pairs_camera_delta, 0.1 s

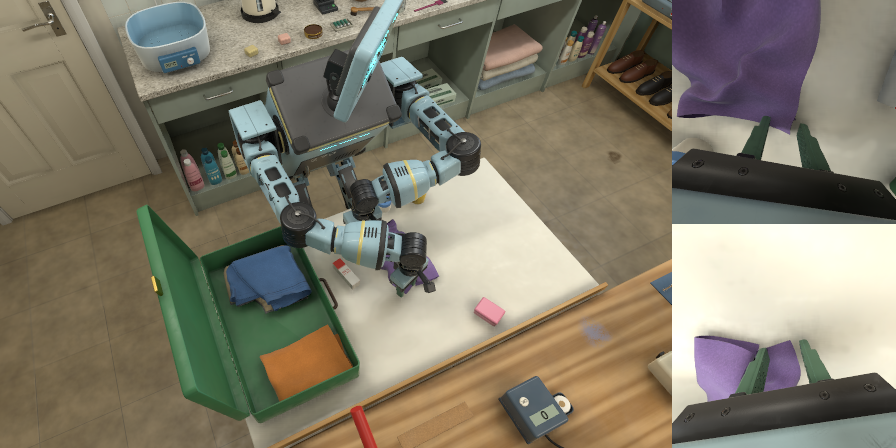R 208 188 1366, 4 58 82, -71 59 -39, 43. L 82 31 1483, 1 54 84, -91 35 -21, 38. Base. Camera 1240, -3 -58 -81

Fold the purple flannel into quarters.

R: position x=+0 y=+1 z=+2 | L: position x=+0 y=+2 z=+3 rotation rx=+0.0 ry=-0.1 rz=+0.1 grip=-1 | base forward=+0 left=+0 turn_left=+0.0
